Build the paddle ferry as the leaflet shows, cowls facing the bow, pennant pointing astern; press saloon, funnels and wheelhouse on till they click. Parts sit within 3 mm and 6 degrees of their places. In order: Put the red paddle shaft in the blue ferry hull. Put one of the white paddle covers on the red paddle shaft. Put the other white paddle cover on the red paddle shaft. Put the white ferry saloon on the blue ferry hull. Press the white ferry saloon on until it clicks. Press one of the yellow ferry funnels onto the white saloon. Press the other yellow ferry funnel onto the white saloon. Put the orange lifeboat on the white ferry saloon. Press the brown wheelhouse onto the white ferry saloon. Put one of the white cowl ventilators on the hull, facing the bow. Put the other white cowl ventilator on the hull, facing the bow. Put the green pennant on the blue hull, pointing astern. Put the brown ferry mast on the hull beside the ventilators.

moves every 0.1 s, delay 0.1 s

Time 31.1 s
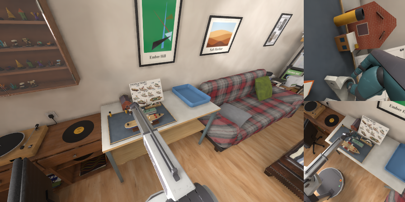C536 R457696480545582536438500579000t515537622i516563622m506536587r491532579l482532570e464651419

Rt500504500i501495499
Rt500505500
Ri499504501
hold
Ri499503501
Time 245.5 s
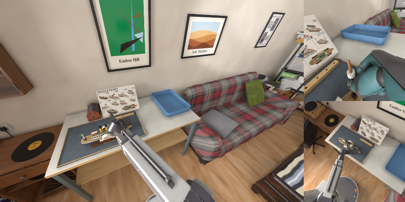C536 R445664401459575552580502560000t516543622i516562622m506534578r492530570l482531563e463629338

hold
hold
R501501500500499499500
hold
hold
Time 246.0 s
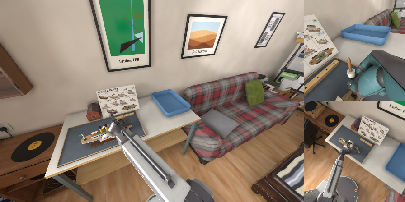C536 R445664400459575552579501561000t516543622i516562622m506534578r492530570l482531562e463629338

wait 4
R500500501
R500501501
hold
R500502502
R500502502
R501502501
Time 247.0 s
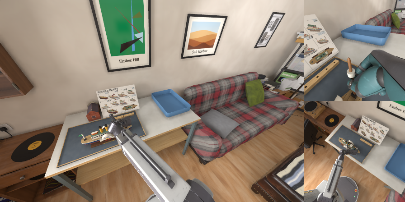C536 R445665401459575552579501561000t516543622i516562622m506534578r492530570l482531562e463630338

R501502501
R501502501
R501503501
R501504501
R500504501
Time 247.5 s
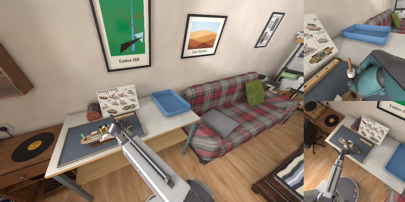C536 R445666400459575552579501561000t516543622i516562622m506534578r492530570l482531562e463631338

R500504501
R501504501
R501504501
R501504501
hold
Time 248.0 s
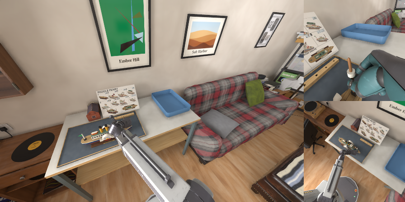C536 R445669401459575552579501561000t516543622i516562622m506534578r492530570l482531562e463633338

hold
R501500501t500508497i501495499r500500498
Rm501499498l501500500
hold
Rr500500498l501500500
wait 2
Rt500504499i500498500r500500499
Rt499500500i499500500m499500500r500500501l500500501
Rt500499500i500501500m499500500r500500501l500500501
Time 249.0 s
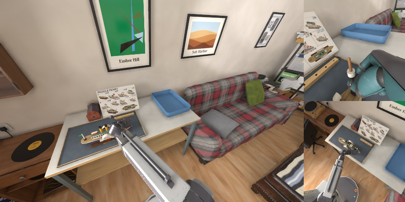C536 R445669400459575552579501561000t516542622i516563622m506534577r492529570l482530562e463633338

Rm501500500r499500500l500500501
Rt500499499i500501500m501500500r500500499l500500499
Rt500499500i500501500
Rt500495500i500505500r500501500l501500500
Rt499491500m500501503r500501503l501500504
Rt499490500r499500505l500501506
Ri499501500m499501503r499500505
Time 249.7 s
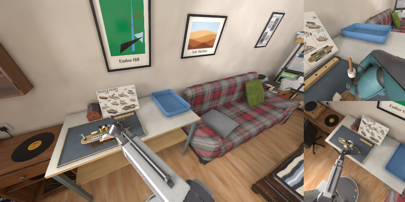C536 R445669400459575552579501561003t516534622i516568622m507535579r492530572l482530564e463633338

Ri499499500m499501503r499500504l500502505
Ri499498500m499501503r500501503l500501502
Ri500498500m500501503r500501502l500501502
Rr500501501l500501502
Ri500499500m500500502l500501503
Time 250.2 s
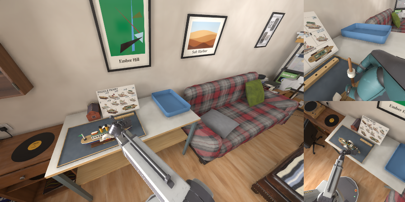C536 R445669400459575552579501561006t515530622i515566623m506536583r491531577l482532569e463633338

Rm500500502l500500502
R505497495
R510492488t500498500i500501500m500500502
R510483483
R505474482t500497500i500502500
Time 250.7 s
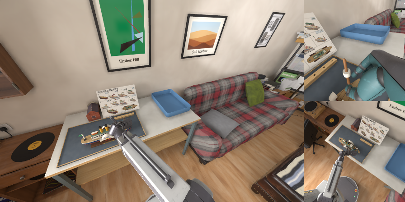C536 R448665396459575552579501561007t515529622i515566623m506536586r491531578l481532570e466630333

R497466481t500497500i500503500
R489460481
R486461482500500499500t500495500i500505500
R487468482t500497500i500503500
R488479484t500495500i500505500
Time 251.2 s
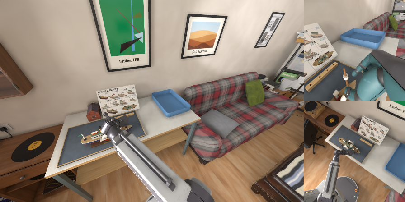C536 R443646385460575552579500561015t515524622i515571623m506536587r491531578l481532570e462615325

R488489487t500497500i500503500
R486500489t500495500i500505500
R486508489501500500500t500498500i500502500
R484506487t500495500i500504500
R482497485t500499500i499501500
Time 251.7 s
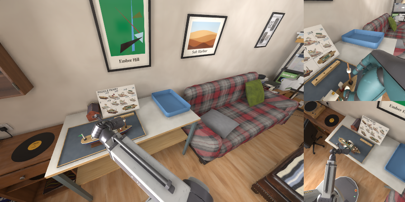C536 R435646377460575553579500561022t515519622i516576623m506536587r491531578l481532570e456614318

R483490486t500496500i499504500
R486488489t500495500i500506500
R492492494
hold
hold
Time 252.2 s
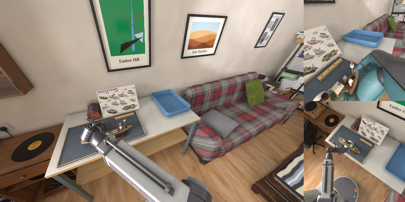C536 R429641372460575553579500561031t515513622i515582623m506536587r491531578l481532570e451611314

R501500501
hold
hold
hold
hold
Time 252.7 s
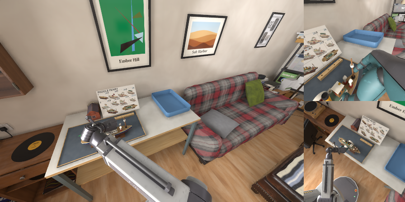C536 R429641372460575553579500561031t515513622i515583623m506536587r491531578l481532570e451611314

hold
hold
hold
hold
hold
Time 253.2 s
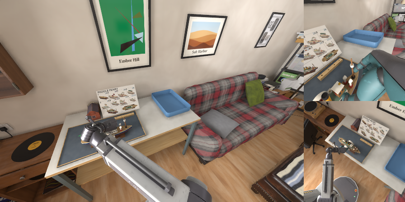C536 R429641372460575553579500561031t515513622i515583623m506536587r491531578l481532570e451611314

done
